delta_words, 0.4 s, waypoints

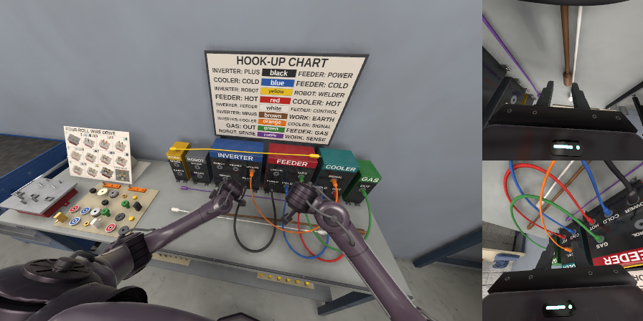R 267 506 342, 52 74 42, -61 -2 79, 36. L -139 661 432, -51 84 20, -27 6 -96, 36. Base. Camera 1608, 0 66 75, 100 0 0

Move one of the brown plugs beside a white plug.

R right 0 L left 35 down 29 away 2 tipnear 4 ccw 8 tipright 2 close 7 B500500500
